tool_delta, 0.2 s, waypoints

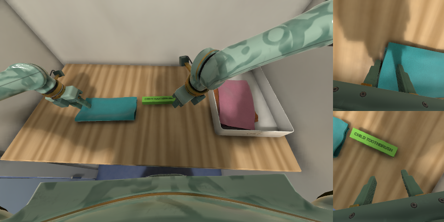R 59 381 269, -21 94 26, 77 0 64, 56. L -385 468 299, 19 98 10, 98 -19 0, 35. Base. Camera 485, 0 86 50, 100 0 0

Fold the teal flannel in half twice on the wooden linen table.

R501500501500500500500 L500507505492500500488 B500500500
